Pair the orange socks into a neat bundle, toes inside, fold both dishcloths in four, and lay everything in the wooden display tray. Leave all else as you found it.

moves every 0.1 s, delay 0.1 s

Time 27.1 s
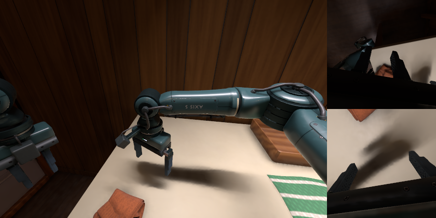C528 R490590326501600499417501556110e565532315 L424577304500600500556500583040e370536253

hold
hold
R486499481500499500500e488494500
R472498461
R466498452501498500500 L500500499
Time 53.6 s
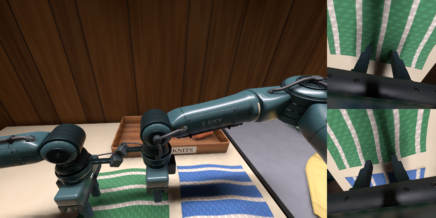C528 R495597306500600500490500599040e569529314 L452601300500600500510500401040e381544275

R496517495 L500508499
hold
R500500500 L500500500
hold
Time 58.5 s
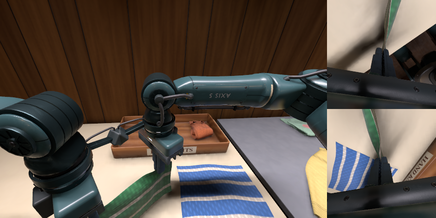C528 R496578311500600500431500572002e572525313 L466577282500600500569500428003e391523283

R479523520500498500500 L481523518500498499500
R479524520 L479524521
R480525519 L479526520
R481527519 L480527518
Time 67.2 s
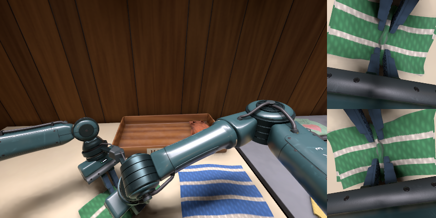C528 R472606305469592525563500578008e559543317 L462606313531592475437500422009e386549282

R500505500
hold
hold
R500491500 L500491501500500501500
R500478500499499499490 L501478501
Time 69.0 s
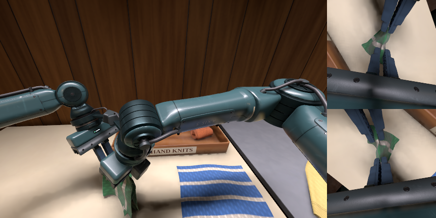C528 R473579310468592522552498586003e563530315 L463579317534592482449502414009e386538281

R513473544503466499500 L507472530503466499500e502485499
R512474545504465499500 L508473530504465499500e504483500
R511476542504467500500 L508475528504468499500e506483502
R507485526503479500500 L505484518502480499500
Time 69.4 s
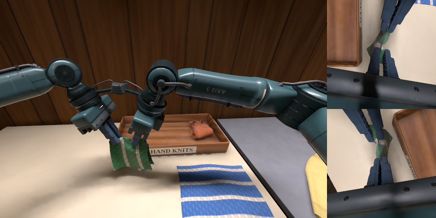C528 R478567328462592508506494600003e573531314 L466566329539592504496507400009e387531281

R502495509502492500500
L500500500500499500500
L500501500
hold
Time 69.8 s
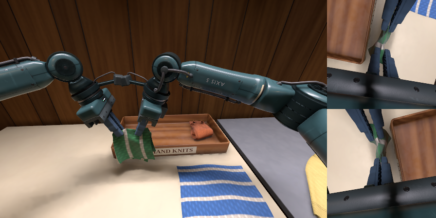C528 R479565333460592505493492599003e573532314 L467564332538592510508508401009e388529281

hold
hold
hold
hold
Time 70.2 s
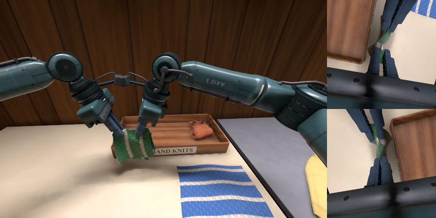C528 R479565333460592505493492599003e573532314 L467564332538592510508508401009e388529281

hold
hold
hold
hold
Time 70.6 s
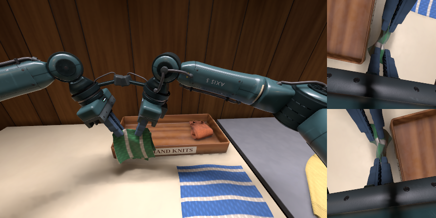C528 R479565333461592505493492599003e573532314 L467564332538592510508508401009e388529281

hold
hold
hold
hold
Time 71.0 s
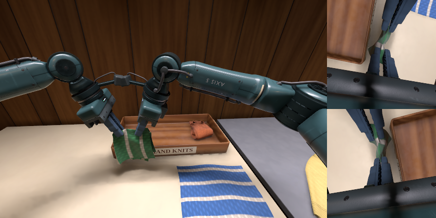C528 R479565333461592505493492599003e573532314 L467564332538592510508508401009e388529281

hold
hold
hold
hold
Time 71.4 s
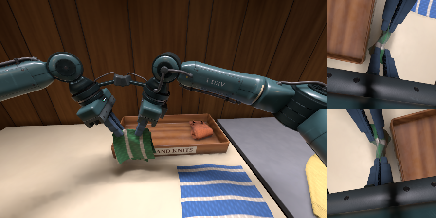C528 R479565333461592505493492599003e573532314 L467564332538592510508508401009e388529281

hold
hold
hold
hold
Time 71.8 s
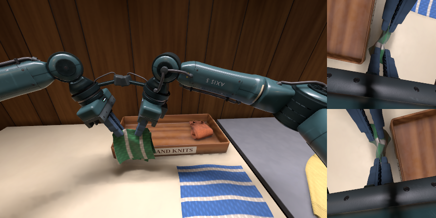C528 R479565333461592505493492599003e573532314 L467564332538592510508508401009e388529281

hold
hold
R500499522503499500500 L499499522504500501500
R499498545506499500500 L498498544507500501500
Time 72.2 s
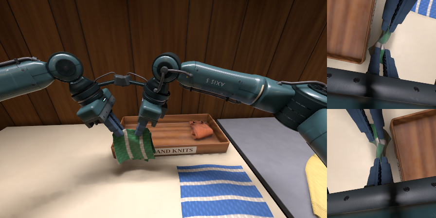C528 R479564334460592505493491599003e573532314 L467564333538592511508508401009e388529281

R499500554508499500500 L498499554508500501500e519499517
R499500553509500500500 L498499553509500501500e519500516
R498501553511500500500 L497500553511500501500e518500514
R497504554512500501500 L496503554512500501500
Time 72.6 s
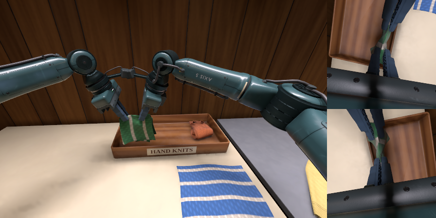C528 R478564356460590515492480598003e567532315 L466563356537590521507520402009e395529288

R497505554513500501500 L496504554513499501500
R498505552513500501500 L496505552513499501500
R498508548512500500500 L496507549512500501500
R498512545510501500500 L496511545510500500500
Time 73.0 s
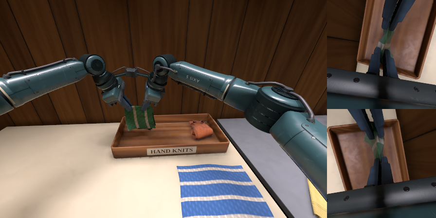C528 R476566378458586530492463593003e559534316 L464565378536586537507537407008e404531295

R498516539508501500500 L497516539508500500500e519509511
R499520533507500500500 L497519533507499501500
R500523523505500500500 L498522523505499501500
R500526512 L498525511
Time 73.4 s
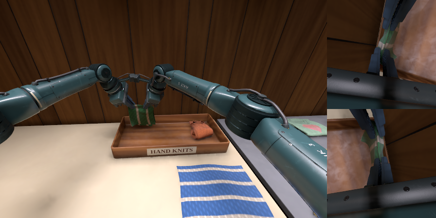C528 R475573394458582539492454588003e548538316 L463572393535582545507546411008e412536300

R500525495499500500500 L499524495499500500500
R501522480496500500500 L500522480496500500500
R503520472492500500500 L502520472493500499500
R502519470490500499500 L502520469490500499500
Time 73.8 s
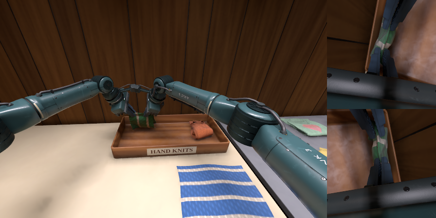C528 R475583390458583537493457590003e550544317 L463582390535583543507544410008e410541300

R502522470489500499500 L501522470488500499500e489503494
R502524471488500499500 L501524471487500499500
R502525475486500499500 L502525475486500499500
R501526477485500499500 L501526477485500500500
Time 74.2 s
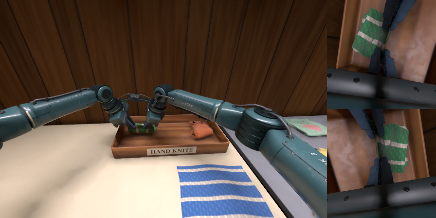C528 R476593378459589522492472596003e556548317 L464592377537589528508527404008e405543297

R501525479485500499500 L501525479485500499500
R501522481486500499510 L501523481486500499510
R500513489491500500509 L500514489492500500504
R500505496497500500500 L501505496497501500500
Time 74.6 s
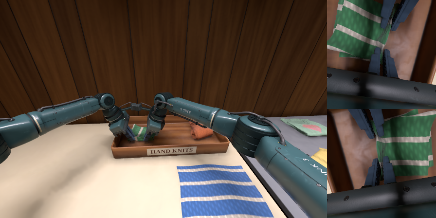C528 R477603369461592504492493599013e555553317 L464602369538592510508507401008e407548298

hold
L500500500500500500500
hold
R500500499500500500506 L500499499500500500506
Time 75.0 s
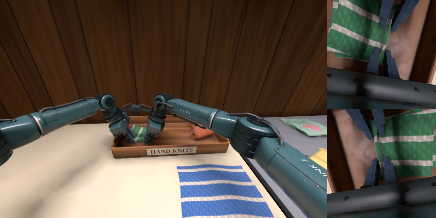C528 R477603369461592503492494599012e554553316 L465603368538592509508506400012e407549298

R501500492 L501499492
R501501485500500500503 L501500485500500500503e488495494
R501502484 L501503484
R500504487 L501504487
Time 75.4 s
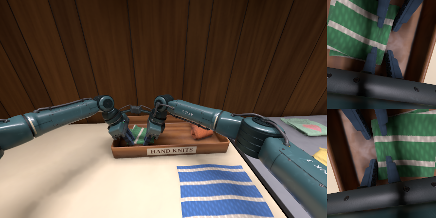C528 R477603365461592503492494599020e558553317 L465602364538592509507506400020e404547297

R500503493
L500502498
hold
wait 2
R501483499496500500500 L501481499497500500500
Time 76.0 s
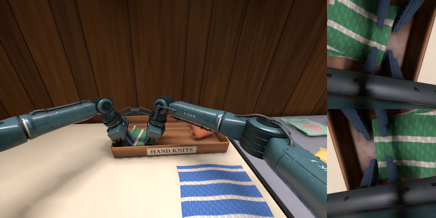C528 R477603363461592503492493599020e560554317 L465603362538592509508506400020e402547295

R504463498493499499508 L503462498494500499508
R513453491495499499500 L512452491495500499500
R525458482498500499513 L522458482497500501512e505478502
R540472475499500497500 L529472474499500504500e505478501
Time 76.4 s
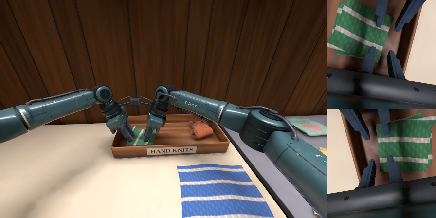C528 R480591361462592497491500600028e561548317 L467591360539592503508500400028e404542296

R550486469500500495505 L532487468499500506505e507483502
R555496466500500493500 L533496465499500506500e509487503
R557498465500500493500 L534497465500500506500
R557503465499501492500 L534502465499501507500
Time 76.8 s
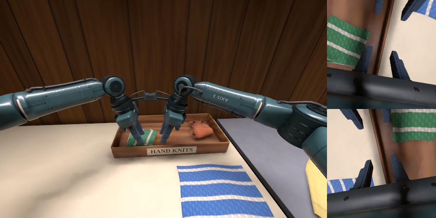C528 R500583348468595498492500600039e583543313 L481583347532595502508500400038e406535297

R556508465499501491500 L535508466499502508500
R555512464500502491500 L536512466499502509500
R555514463500502491500e542499468 L536513466499503509500e534490510
R555515463499502491500e539499465 L536513466499503509500
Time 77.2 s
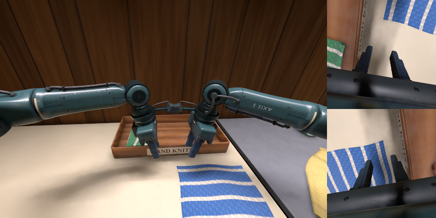C528 R524586334479598499494500600039e603543302 L496586333520598501506500400038e416531301

R555515464499502491500 L536513467500503508500
R555515463500502490500 L536514466500502508500
R553515463500502491500 L535514467500502508500
R544518469499502493500 L530517473500502507500
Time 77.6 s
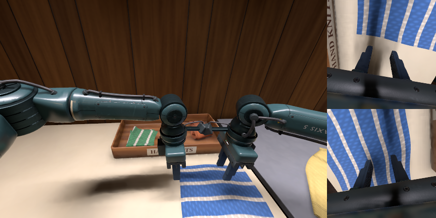C528 R548592319492600500497500600039e620544286 L512592318507600500502500400038e434528305

R535522476499502495500 L524521479500502504500
R524525483499501497500 L518525485500501502500
R515525488 L514525489e519509500
R508516493 L508516494e509506500
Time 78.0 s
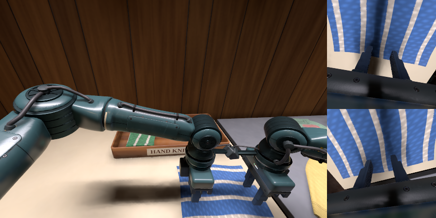C528 R564601308500600500500500600039e629546270 L523601309500600500500500400038e449531306

L502506498e503502500
R500500500
hold
R500501501
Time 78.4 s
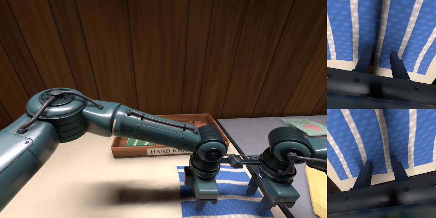C528 R566605307500600499500501600039e630547267 L525605307500600500500500400038e452532306

R500504504501499499500 L499504501500499499500
R500508507501498499500 L498508502500498499500
R499507506 L498508502
R500505502 L500505501
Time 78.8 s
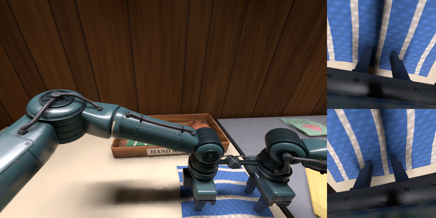C528 R566607309501600500498500600039e630548268 L524607308500600500502500400038e451533306

R500504500 L500504500
R500504500500500500490 L500505500499500500490
R500504501 L500504501499500500490
R500504501500500500490 L500504501500500500490
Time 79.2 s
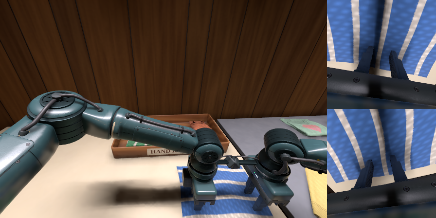C528 R566607309501600500498500600031e630548269 L524607308501600500502500400030e451534307

R500504500500500500490 L500504500500500500490
R501503499500500500490 L500504498499500500490
R501503500500500500490 L500504499499500500490
R501503501500500500492 L500504500500500500491
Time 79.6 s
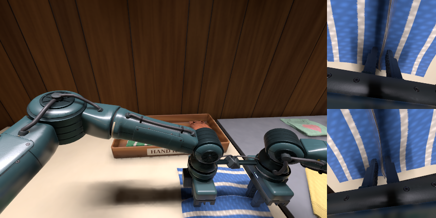C528 R566607309501600500498500600012e630548269 L524607308501600500502500400014e451534307

R500503500500500500495 L499504500500500500495
R500503499 L499504499499500501495
hold
hold
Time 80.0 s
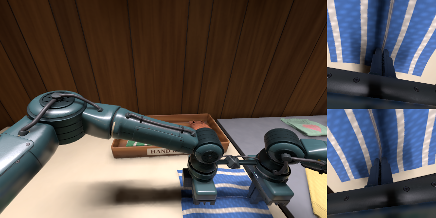C528 R566607309501600501498499600002e630548269 L524607308500600500502500400002e451534306

R500483499499500501500 L500483499500500500500
R500462499498500501500 L500462499
R500450499 L500449500
R499449500 L500449500e497473494
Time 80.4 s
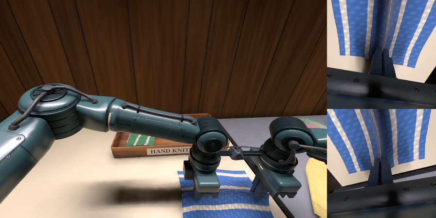C528 R566597309500600499498501600002e630546268 L524596307500600500502500400002e450530306

R500450501 L501450501e499474493
R500453500 L501453500e500477493
R499471500 L500472500
L500490500
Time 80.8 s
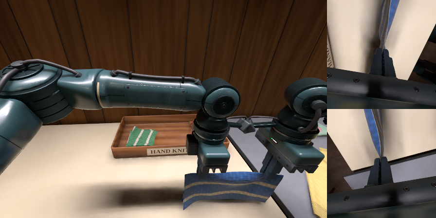C528 R566576309500600500498500600002e629541271 L524576307500600500502500400002e449520303

hold
hold
hold
hold
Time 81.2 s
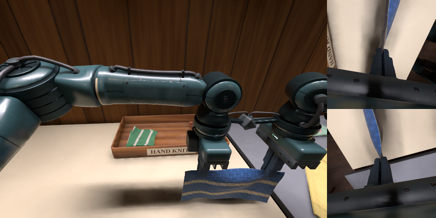C528 R566576309500600499498501600002e628541271 L524575307500600500502500400002e449519303

hold
L500501500
hold
L500501500
hold
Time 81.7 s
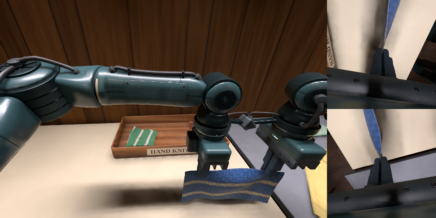C528 R566576309500600499498501600002e628541271 L524576307500600500502500400002e449519303

hold
hold
hold
hold
